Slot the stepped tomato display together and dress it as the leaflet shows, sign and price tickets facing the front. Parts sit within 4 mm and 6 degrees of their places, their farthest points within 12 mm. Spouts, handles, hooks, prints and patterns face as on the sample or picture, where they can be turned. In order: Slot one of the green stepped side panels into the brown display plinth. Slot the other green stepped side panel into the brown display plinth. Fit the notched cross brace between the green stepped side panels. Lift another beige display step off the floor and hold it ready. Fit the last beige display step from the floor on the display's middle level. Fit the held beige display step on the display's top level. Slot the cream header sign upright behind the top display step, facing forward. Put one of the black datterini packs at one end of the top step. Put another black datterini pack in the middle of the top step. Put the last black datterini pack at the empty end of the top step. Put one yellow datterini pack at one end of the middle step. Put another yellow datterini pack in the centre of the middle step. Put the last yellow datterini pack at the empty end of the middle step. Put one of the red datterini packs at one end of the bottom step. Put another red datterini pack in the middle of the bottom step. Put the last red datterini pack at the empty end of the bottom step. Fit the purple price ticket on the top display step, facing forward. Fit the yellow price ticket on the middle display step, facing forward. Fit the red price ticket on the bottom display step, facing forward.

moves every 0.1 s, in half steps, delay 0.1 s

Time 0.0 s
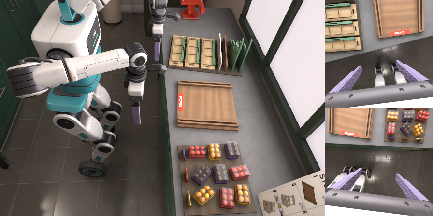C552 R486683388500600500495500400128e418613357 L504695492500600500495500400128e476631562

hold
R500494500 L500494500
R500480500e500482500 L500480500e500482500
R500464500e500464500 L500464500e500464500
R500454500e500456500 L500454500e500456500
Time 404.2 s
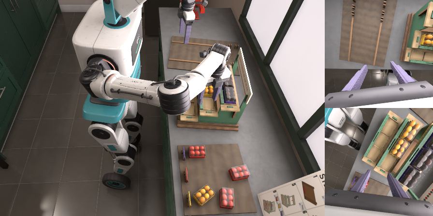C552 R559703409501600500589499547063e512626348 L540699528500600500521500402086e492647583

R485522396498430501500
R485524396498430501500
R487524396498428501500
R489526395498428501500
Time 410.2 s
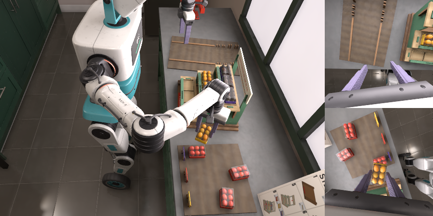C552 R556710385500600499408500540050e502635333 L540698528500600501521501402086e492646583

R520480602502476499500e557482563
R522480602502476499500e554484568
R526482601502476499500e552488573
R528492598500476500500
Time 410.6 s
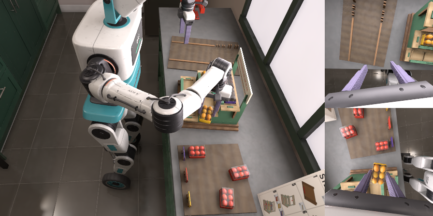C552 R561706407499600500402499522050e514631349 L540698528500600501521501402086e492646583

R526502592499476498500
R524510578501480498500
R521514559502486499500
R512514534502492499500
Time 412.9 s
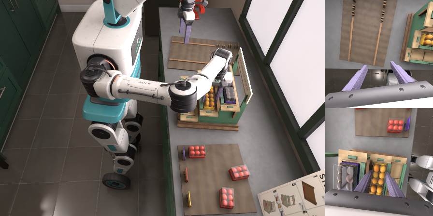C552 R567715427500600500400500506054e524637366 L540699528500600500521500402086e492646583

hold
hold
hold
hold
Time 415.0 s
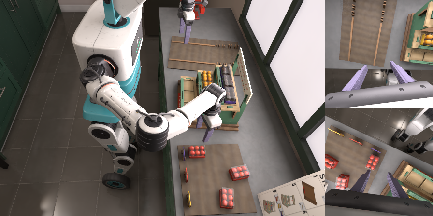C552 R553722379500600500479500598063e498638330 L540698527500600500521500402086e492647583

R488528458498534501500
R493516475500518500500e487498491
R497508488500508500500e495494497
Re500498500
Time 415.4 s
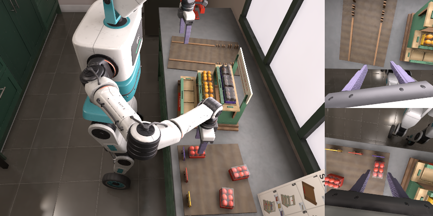C552 R551727372500600500497500600063e495639327 L540698528500600500521500402086e492646583

hold
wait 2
R500508500
R500520500
R500538500
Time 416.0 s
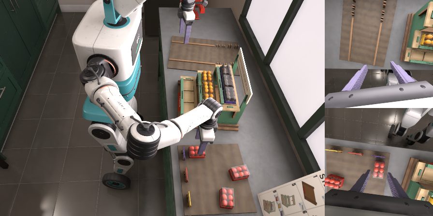C552 R551728372500600500497500600063e495640327 L540699528500600500521500402086e492646583

R501548502
R500548500500502500500
R500540500500502500497
R500524500
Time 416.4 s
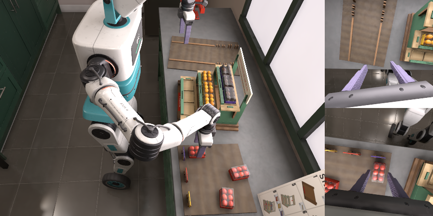C552 R551738372500600500497500600063e497644328 L540699528500600500521500402086e492646583

R500512500
R500504500500500500496
R500502500
R500500500500500500497
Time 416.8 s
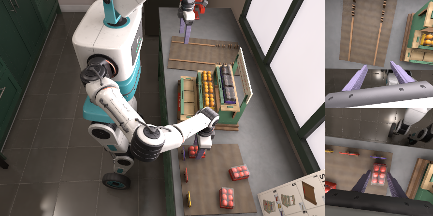C552 R551741372500600500497500600059e498645329 L540698528500600500521500402086e492646583

hold
R500500500500500500497
hold
R500500500500500500497
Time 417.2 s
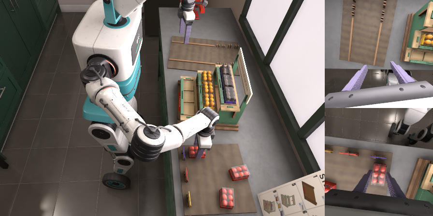C552 R551741372500600500497500600053e498645329 L540699528500600500521500402086e492646583

hold
R500500500500500500497
hold
hold
R500500500500500500496
R500500500500500500508
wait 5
R500492500
R500482500
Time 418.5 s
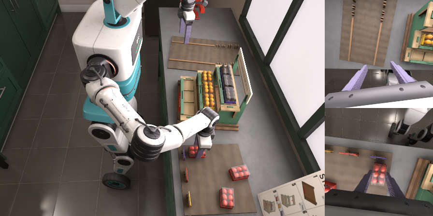C552 R551741372500600500497500600050e497644328 L540699528500600500521500402086e492646583

R497462505
R495442512
R488430524500498500500
R479430543500496500500
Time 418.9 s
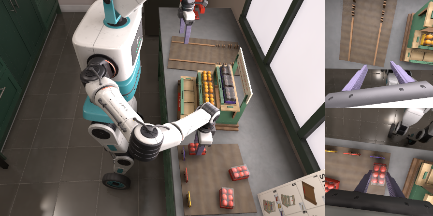C552 R551731374500600500497500600050e496640328 L540698527500600500521500402086e492646583

R468442565500486500500e513466515
R462456586500474500500
R463470596501460502500
R466480601501450502500
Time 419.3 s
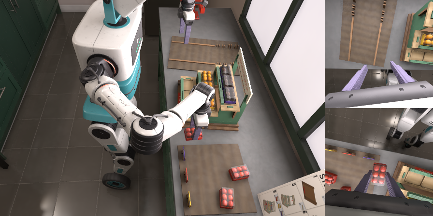C552 R543719390501600500482501598050e501634333 L540698528500600501521500402086e492646583

R473486605501444502500
R478492606500440500500
R485498608502438499500e557492575
R491502608502438501500
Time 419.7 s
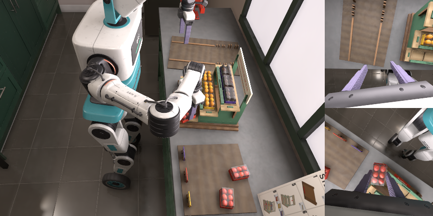C552 R538716413500600499442501581050e514632348 L540699528500600501521501402086e492646583

R499504608501438502500
R508506608502438499500
R514506608502440499500
R520506607502442499500
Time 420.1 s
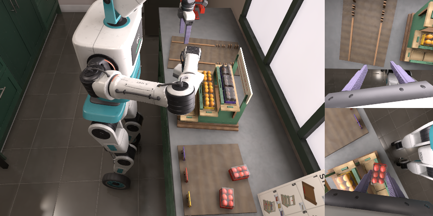C552 R538717437499600499411500545050e524634369 L540699528500600501521501402086e492646583

R527508605502448499500
R533508601501458498500
R530510585501472498500
R527514567501484498500
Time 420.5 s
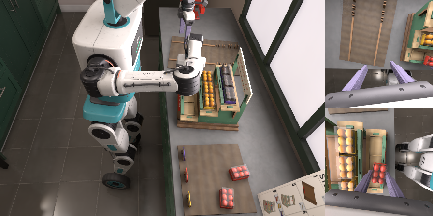C552 R544719460499600499400499510050e528639391 L540699528500600501521501402086e492646583

R520514542
R512510520
R508504506
hold
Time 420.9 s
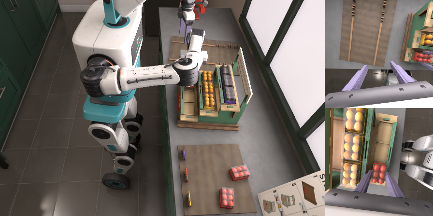C552 R547722469500600499400500505050e528641398 L540699528500600501521500402086e492646583

hold
R499500498
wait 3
R500508500
R498518501
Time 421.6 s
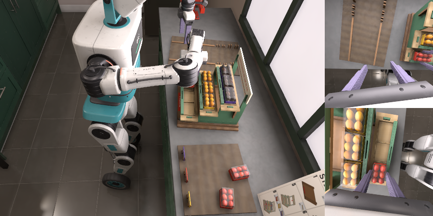C552 R547722469500600500400500505050e528641397 L540699528500600500521500402086e492646583

R498524501
R500524500
R500518500
R500510500
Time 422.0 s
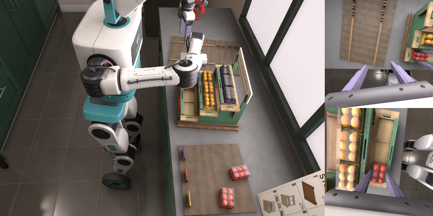C552 R547727469500600499400500505050e528644398 L540699528500600500521500402086e492646583

R500504500
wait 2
R499502498500500500510
R499502498500500500507
hold
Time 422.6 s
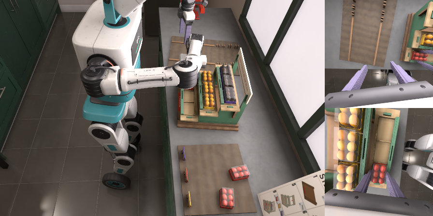C552 R547728468500600500400500505050e528644398 L540699528500600500521500402086e492646583

R502502499
hold
hold
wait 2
R500488500
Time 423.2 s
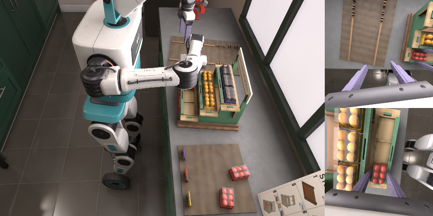C552 R547728468500600500400500505057e528645398 L540699528500600500521500402086e492646583

R500472500
R501450498
R502432491
R505424474500504500500
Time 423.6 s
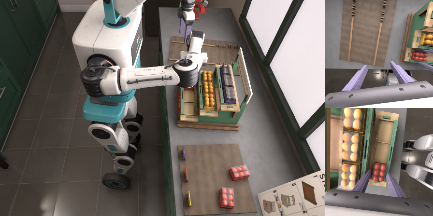C552 R547720468500600500400500505057e528639396 L540699528500600500521500402086e492646583

R508426456500510500500e493452454
R515444434502520499500
R520464415503532497500
R525480406505542496500
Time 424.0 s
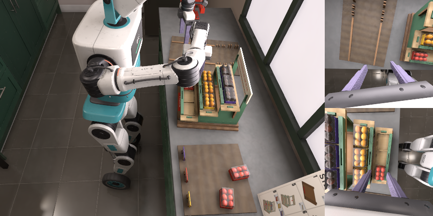C552 R550706456502600501401501517057e526631381 L540699528500600500521500402086e492647583

R528492401507546496506
R530496398505548495500
R532498400505550495500
R534498401505550495500
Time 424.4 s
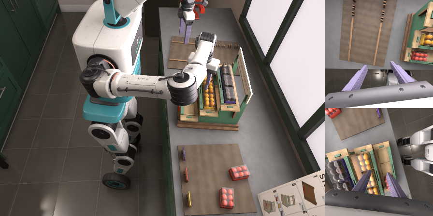C552 R556703434507600504414504551064e520630360 L540698527500600500521500402086e492647583

R536500398505548495500
R536502400507548494500
R539506402507548494500e463506442
R539516404505546496500e466506452
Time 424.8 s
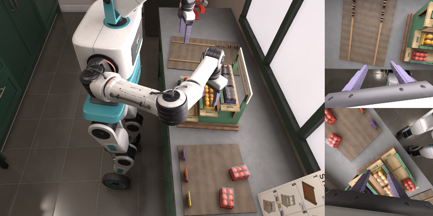C552 R564704412513599506439503579063e511631345 L540698527500600500521500402086e492646583

R542524405505546496500
R542530405505542495500
R542534407503538495500
R545536408503530495500
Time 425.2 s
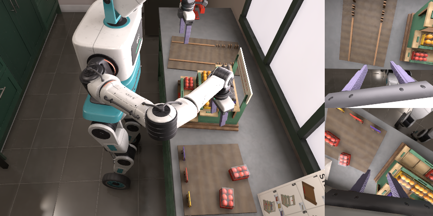C552 R573709391518598505469501595063e505635336 L540699528500600500521500402086e492646583

R543536411501520498500
R545534410499510498500
R547534410
R548534412
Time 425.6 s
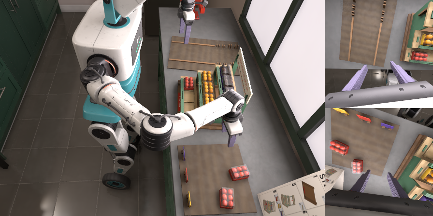C552 R582716373520598504482500598063e504640334 L540698528500600500521500402086e492646583

R546534414
R543530425
R537524438499500498500
R526514459
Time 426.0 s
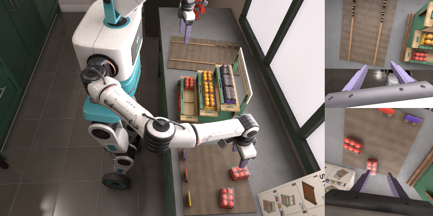C552 R593725352520598504482500598063e507647337 L540698527500600500521500402086e492646583

R514508477
R507504490
hold
hold
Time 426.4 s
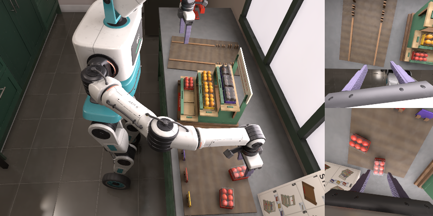C552 R596726348521598504482500598063e508648338 L540699528500600500521500402086e492646583

hold
hold
R500510500500498500500
R500522500
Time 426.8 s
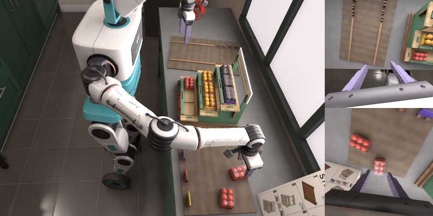C552 R596727348521598504481500598063e508648338 L540698528500600500521500402086e492646583

R500536500500496500500
R500546500500496500500
R501548502
R501540502500500500497
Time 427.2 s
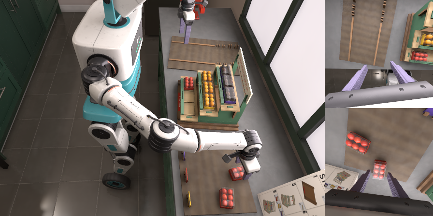C552 R596736348520598504479500598063e509653340 L540698527500600500521500402086e492646583

R500524500500500500496
R500512500
hold
R500502500500500500497
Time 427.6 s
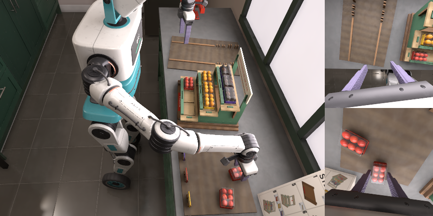C552 R596740348520598504479500598059e510655340 L540698528500600500521500402086e492646583

hold
R500500500500500500497
hold
R500500500500500500497
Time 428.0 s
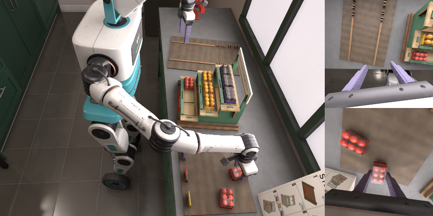C552 R596740348520598504479500598053e510655340 L540699528500600500521500402086e492646583

hold
R500500500500500500497
hold
hold
R500500500500500500496
R500500500500500500508
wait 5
R500492500
R500482500
R497462503e498472492
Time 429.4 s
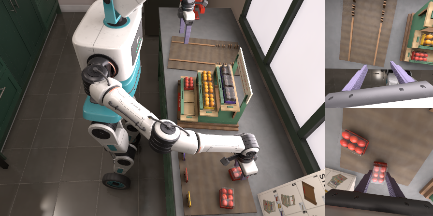C552 R596739348520598504479500598050e509654340 L540699527500600500521500402086e492646583

R490446507
R474438518500496500500
R457440533500490500500
R439450548500482500500
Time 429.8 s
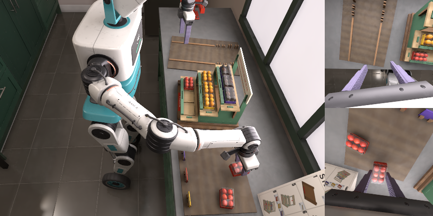C552 R592727351521598504477501597050e504646334 L540699528500600500521500402086e492647583

R424462563501474502500
R420468570501466502500
R421468574502458501500
R424470576503454503500
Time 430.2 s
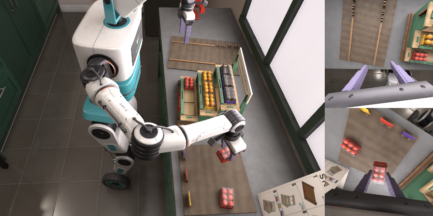C552 R576719365520598508456501590050e494641326 L540699528500600500521500402086e492647583

R427470579501454502500
R428470585501452502500
R433468587501450502500e501482502
R438468590501448502500e516478514
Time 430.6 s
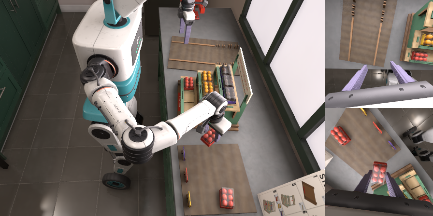C552 R559712382515598515427501569050e492638325 L540698528500600500521500402086e492646583

R446470594501446502500
R450476597501444502500
R457482599501446502500
R464496602502452501500
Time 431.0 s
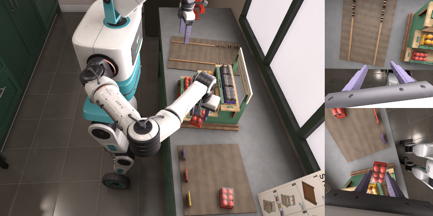C552 R548706403507598519406501533050e500635331 L540699527500600501521501402086e492646583

R473508605502458499500
R486518606502472499500e563496569
R496524605500486500500
R505532600500494500500
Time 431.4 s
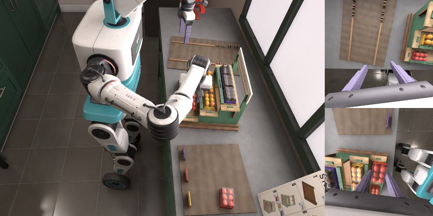C552 R543708427501598520400500507050e514635347 L540698527500600501521501402086e492646583

R512538594502498499500
R513542575
R514542556
R511534532
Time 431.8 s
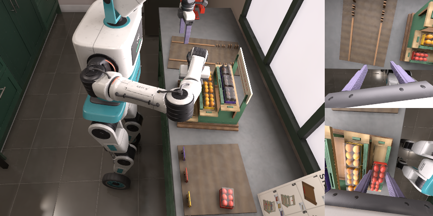C552 R545717445500598520400500505050e523640362 L540699528500600501521501402086e492646583

R504522515
R503510503
hold
R499500498
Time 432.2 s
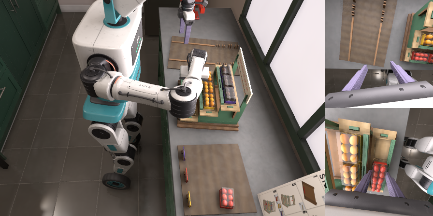C552 R546721449501598521400500505050e524641364 L540698527500600500521500402086e492646583

hold
hold
R500500500
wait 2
R500508500
R501518502
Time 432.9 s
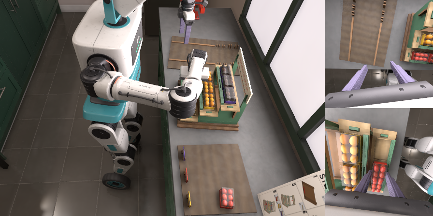C552 R546721449501598521400500505050e524642364 L540699528500600500521500402086e492646583

R501524502
R502522499
R502516499
R502512499
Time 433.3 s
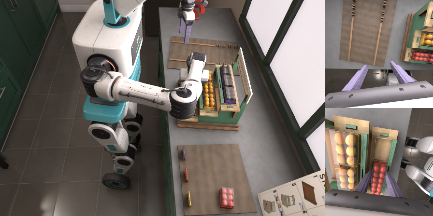C552 R546726449501598521400500505050e524645365 L540699528500600500521500402086e492646583

hold
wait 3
R500502500500500500510
R500502500500500500507
hold
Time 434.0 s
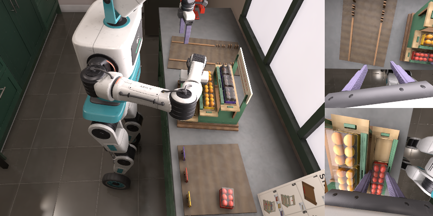C552 R546727449501598521400500505050e524645365 L540698528500600500521500402086e492646583

hold
hold
hold
hold
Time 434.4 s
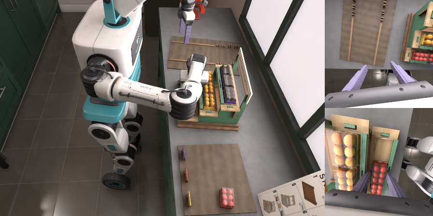C552 R546727449501598521400500505057e524645365 L540699528500600500521500402086e492646583

hold
R500488500
R500470500
R499446498
R501428496e495458495
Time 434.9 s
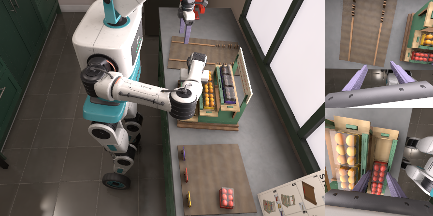C552 R546723449501598521400500505057e524642364 L540699528500600500521500402086e492646583

R505418482498500501500
R509420466
R513438442498502501500
R518458422496502501500
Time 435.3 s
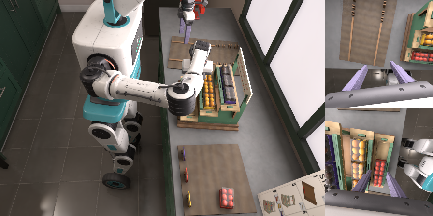C552 R548705443501598520400500505057e520633358 L540699528500600500521500402086e492646583

R522480407494502502500
R525496397494502502506
R525508395494500502500
R525514395494500500500
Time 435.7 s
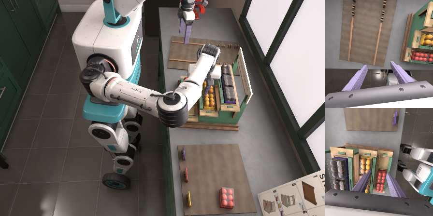C552 R553702422501599517400500507057e512634345 L540699528500600500521500402086e492646583

R527518395494502500500e462506453
R525522395494502500500
R525526397494502500500
R525528397494502502500
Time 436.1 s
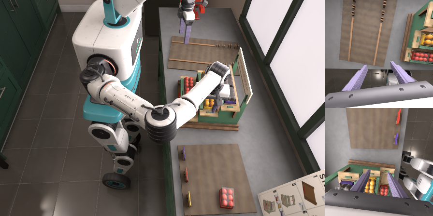C552 R558706399501599513400500508063e504636335 L540699528500600500521500402086e492646583

R525528397494502502500
R525528397494502500500
R525526397494502500500
R523528398494502500500
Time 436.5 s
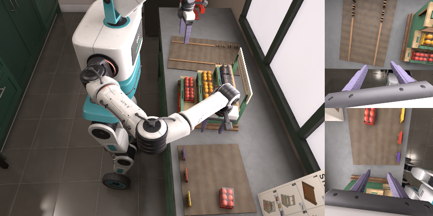C552 R564712376500600509400500509063e499640330 L540698528500600500521500402086e492646583

R525528397494502500500e487508489
R525528397494502500500e492506494
R525526397e497510497
R523528398494502500500
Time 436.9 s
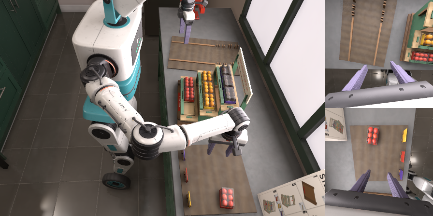C552 R569718353500600506401500510063e497643328 L540699528500600500521500402086e492646583

R525526397494502500500
R526526401494502500500
R523522412
R519520426496500499500
